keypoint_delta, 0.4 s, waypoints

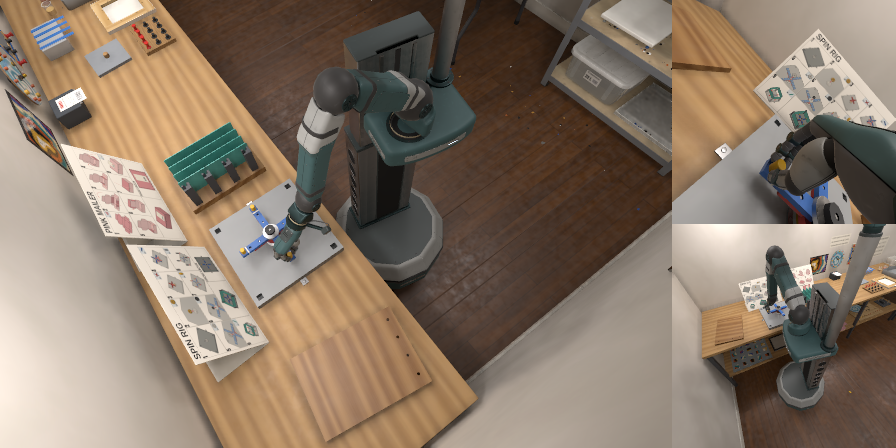R -243 1204 457, -6 100 -1, -75 -5 -66, 9, tips 15 33 124, 25 57 126, 6 56 125. Base. Camera 2100, -7 90 42, 100 8 0

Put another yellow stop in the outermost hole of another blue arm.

R500485500518501515483498484t500491500i499513499m500514500 B500500500
